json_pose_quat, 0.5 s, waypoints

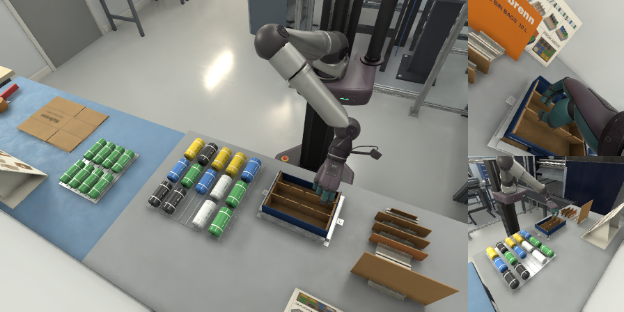R 540 111 94, 12 -4 -99, 99 -10 13, 16, tips 15 31 124, 24 63 125, 7 62 126, -10 41 66, -22 39 59. Base. Camera 1073 85 955, -55 -31 -78, -37 92 -11
{"arm": {"position": [0.540, 0.111, 0.094], "rotation": [0.056, 0.742, 0.667, 0.032], "gripper": 0.016, "thumb": [0.015, 0.031, 0.124], "index": [0.024, 0.063, 0.125], "middle": [0.007, 0.062, 0.126], "ring": [-0.010, 0.041, 0.066], "little": [-0.022, 0.039, 0.059]}, "base": [0.000, 0.000, 0.000]}

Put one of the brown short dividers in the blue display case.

{"arm": {"position": [0.599, 0.308, 0.093], "rotation": [0.009, 0.746, 0.666, 0.003], "gripper": 0.017, "little": [-0.021, 0.039, 0.059]}}
